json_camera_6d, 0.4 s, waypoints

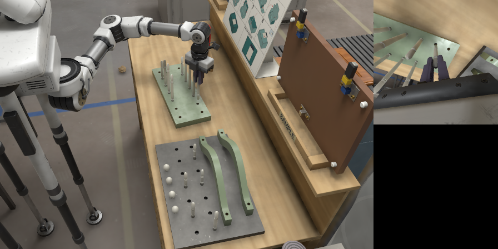R 50 -185 1448, 0 69 72, 78 46 -44, 11. Camera 1079, 0 -69 -72
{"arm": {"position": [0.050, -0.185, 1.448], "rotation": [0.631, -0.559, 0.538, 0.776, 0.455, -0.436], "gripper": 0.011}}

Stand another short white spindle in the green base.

{"arm": {"position": [0.050, -0.172, 1.461], "rotation": [0.630, -0.559, 0.539, 0.776, 0.455, -0.436], "gripper": 0.000}}
